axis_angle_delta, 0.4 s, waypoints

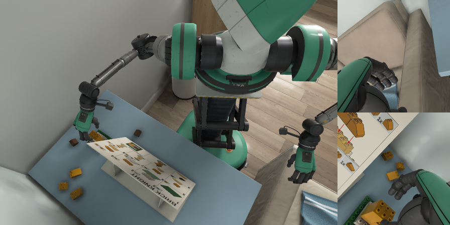R 234 -602 865, -1 -3 -100, 93 -37 0, 44, tips 15 17 124, 24 76 125, 7 76 125, -10 41 63, -21 40 56. L 353 269 814, 16 -3 -99, -98 9 -17, 46, tips 15 -17 124, 21 -77 125, 4 -78 125, -12 -78 122, -27 -80 109. Base. Camera 591 -195 1782, -46 -7 -89, -7 100 -4

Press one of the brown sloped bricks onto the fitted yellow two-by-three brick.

right position: -1.4 4.5 3.4; rotation: 0.01 0.07 1.00 39.9; gripper: 4.6; thumb: 0.0 0.0 0.0; index: 0.0 0.1 0.0; middle: 0.0 0.1 0.0; ring: 0.0 0.0 0.2; little: 0.0 0.0 0.2
left position: 0.0 0.0 0.0; gripper: 4.6; thumb: 0.0 0.0 0.0; index: 0.0 0.0 0.0; middle: 0.0 -0.1 0.0; ring: 0.0 0.0 0.0; little: 0.0 -0.1 0.0
base: 0.0 0.0 0.0
